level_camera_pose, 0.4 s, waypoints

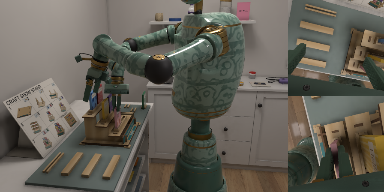R -142 463 1219, -5 95 -31, -99 0 17, 10. L -225 338 1069, -33 94 5, 16 0 99, 108. Base. Camera 636, -1 31 95, 100 2 0
R464616555495595469401500517010 L444584517467594505516500599108 B500500500

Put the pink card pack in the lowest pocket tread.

R465617555495595469401500517000
